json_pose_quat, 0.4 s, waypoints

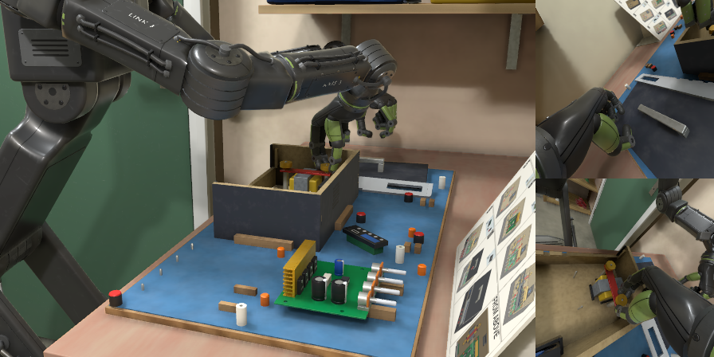R 477 1 91, -1 0 -100, -55 83 1, 19, tips 15 29 125, 24 63 126, 6 63 126, -10 41 66, -21 39 60. L 582 241 86, 13 -12 -98, -75 63 -17, 11, tips 18 -28 106, 18 -66 108, 6 -43 74, -10 -40 66, -22 -39 60. Base. Camera 500 -1087 390, -12 95 -29, 99 12 -1
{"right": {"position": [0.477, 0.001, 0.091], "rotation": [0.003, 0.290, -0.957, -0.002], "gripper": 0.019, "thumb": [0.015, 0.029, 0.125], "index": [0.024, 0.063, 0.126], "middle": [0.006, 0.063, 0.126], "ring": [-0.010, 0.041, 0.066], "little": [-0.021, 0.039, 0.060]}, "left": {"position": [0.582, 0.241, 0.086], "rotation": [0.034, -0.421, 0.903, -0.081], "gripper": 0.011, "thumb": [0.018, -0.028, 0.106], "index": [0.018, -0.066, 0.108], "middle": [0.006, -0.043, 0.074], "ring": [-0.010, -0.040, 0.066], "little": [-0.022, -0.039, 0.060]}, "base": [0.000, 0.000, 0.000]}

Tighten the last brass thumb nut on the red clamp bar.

{"right": {"position": [0.476, 0.000, 0.091], "rotation": [0.002, 0.108, -0.994, 0.000], "gripper": 0.002, "thumb": [0.016, 0.042, 0.121], "index": [0.023, 0.053, 0.124], "middle": [0.006, 0.058, 0.123], "ring": [-0.010, 0.041, 0.064], "little": [-0.021, 0.039, 0.058]}, "left": {"position": [0.582, 0.240, 0.086], "middle": [0.006, -0.043, 0.075], "little": [-0.021, -0.039, 0.060]}}
